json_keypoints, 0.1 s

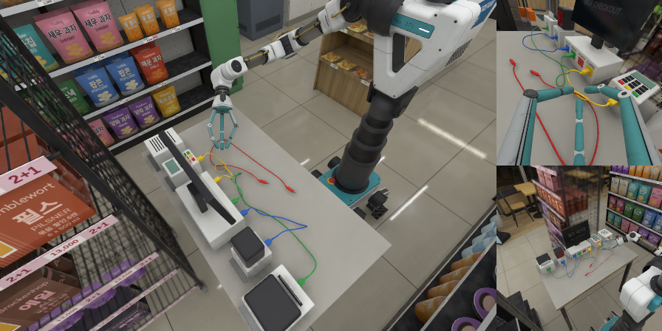R 593 -268 85, 51 71 -49, 68 -68 -28, 24, tips 0 -19 200, 16 9 199, -16 9 199. Base. Camera 831 341 801, -30 -52 -80, -82 56 -6
{"arm": {"points": [532.4, -352.9, 144.1, 578.5, -252.9, 91.6, 608.3, -282.8, 79.3], "thumb": [0.0, -18.5, 199.7], "index": [15.6, 9.5, 199.0], "middle": [-15.7, 9.3, 199.5]}, "base": [0.0, 0.0, 0.000]}

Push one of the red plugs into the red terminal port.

{"arm": {"points": [529.5, -334.1, 156.8, 568.9, -241.6, 87.7, 604.6, -267.7, 87.3], "index": [15.9, 9.7, 199.1], "middle": [-16.0, 9.5, 199.5]}, "base": [0.3, -0.1, 0.000]}
